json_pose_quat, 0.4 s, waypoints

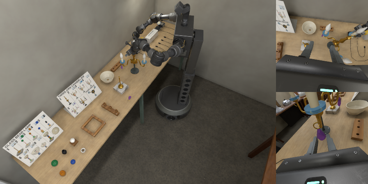R 585 -88 163, -13 90 -41, 99 15 0, 29. L 552 321 473, 52 -32 -79, -52 -86 0, 55. Base. Camera 124 1685 1752, 15 -58 -80, -98 -20 -4
{"right": {"position": [0.585, -0.088, 0.163], "rotation": [0.410, -0.548, -0.637, -0.355], "gripper": 0.029}, "left": {"position": [0.552, 0.321, 0.473], "rotation": [0.087, 0.913, -0.253, 0.309], "gripper": 0.055}, "base": [0.000, 0.000, 0.000]}

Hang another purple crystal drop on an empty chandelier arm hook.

{"right": {"position": [0.585, -0.083, 0.160], "gripper": 0.024}, "left": {"position": [0.552, 0.320, 0.473]}}
